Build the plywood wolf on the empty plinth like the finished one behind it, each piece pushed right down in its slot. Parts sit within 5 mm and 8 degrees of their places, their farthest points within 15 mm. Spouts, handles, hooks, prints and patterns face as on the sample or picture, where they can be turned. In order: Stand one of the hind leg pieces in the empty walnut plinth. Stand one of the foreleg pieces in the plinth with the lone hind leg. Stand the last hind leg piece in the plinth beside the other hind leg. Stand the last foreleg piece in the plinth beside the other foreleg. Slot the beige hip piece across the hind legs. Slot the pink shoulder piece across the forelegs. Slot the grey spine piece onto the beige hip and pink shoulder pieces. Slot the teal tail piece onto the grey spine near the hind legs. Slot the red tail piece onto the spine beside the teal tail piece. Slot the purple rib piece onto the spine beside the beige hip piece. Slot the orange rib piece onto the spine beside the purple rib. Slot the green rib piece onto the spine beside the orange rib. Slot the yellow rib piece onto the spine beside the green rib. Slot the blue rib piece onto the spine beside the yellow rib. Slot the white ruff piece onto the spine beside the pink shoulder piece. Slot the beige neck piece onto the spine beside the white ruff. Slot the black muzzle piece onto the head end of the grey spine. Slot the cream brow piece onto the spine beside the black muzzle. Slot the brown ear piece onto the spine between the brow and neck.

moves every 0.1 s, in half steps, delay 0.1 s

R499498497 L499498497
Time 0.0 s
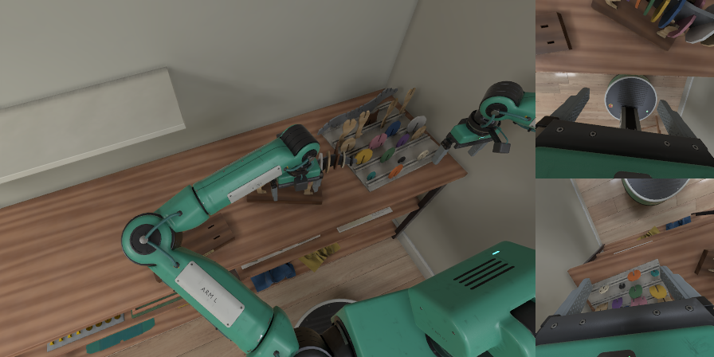C556 R634670381499600501403500476110e706610321 L514676353500600500597500524110e438633302

L493492497
L480484496500502500500
L456482490500500500500
L432486485500492500500
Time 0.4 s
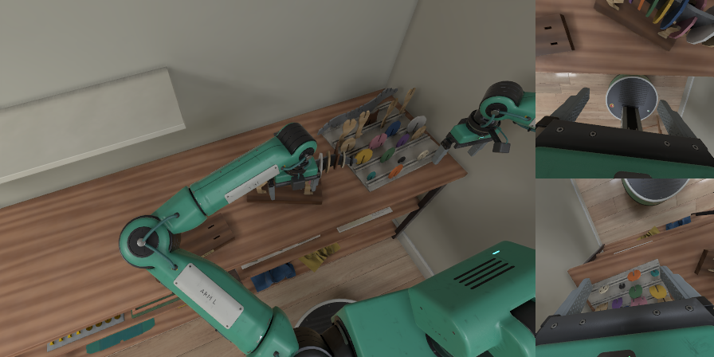C556 R634670381499600501403500476110e706610321 L511674353499600500597500524110e437633300

L419492480
L417498475498502499500e459522438
L434500477498506499500e470518450
L455498483500504500500e480514465
